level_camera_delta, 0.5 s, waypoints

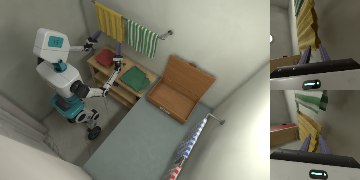R -111 1175 1238, 3 -72 70, 46 63 62, 36. L -323 1172 1408, 66 -72 23, 47 63 62, 36. Base. Camera 2303, 4 86 51, 100 -5 0

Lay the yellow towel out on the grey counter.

R501496504 L503494503 B500500500
